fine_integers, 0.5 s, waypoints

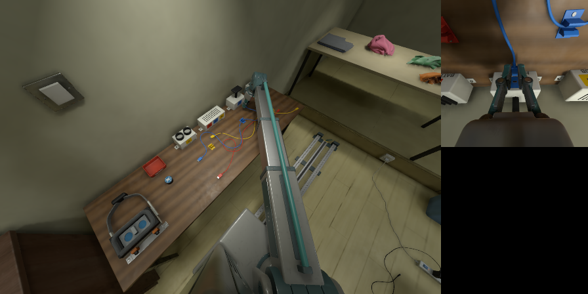R 685 651 50, 0 25 -97, -100 0 0, 12. Base. Camera 4 218 768, 37 37 -85, 70 -71 0
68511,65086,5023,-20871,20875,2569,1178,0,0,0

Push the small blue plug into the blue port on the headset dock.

68536,66807,4897,-20934,20881,2674,48,-5,-1,-2
